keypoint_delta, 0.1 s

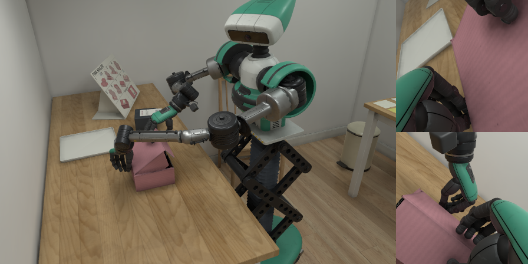R -170 611 1088, -19 98 -8, -89 -21 -41, 37, tips 15 22 124, 21 73 125, 4 75 125, -13 73 122, -27 74 109. L -288 695 1012, 0 100 0, 43 0 -90, 0, tips 14 -41 123, 21 -51 126, 4 -49 125, -13 -51 122, -28 -53 109. Base. Camera 1605, -1 47 88, 100 2 0

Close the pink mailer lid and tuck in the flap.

R516515508457494480472480486t500502500i500496499m500497500r500496500l500497500 L500500500501501496497501504t501498500i500502500m500500500r500500500l500500500 B500500500
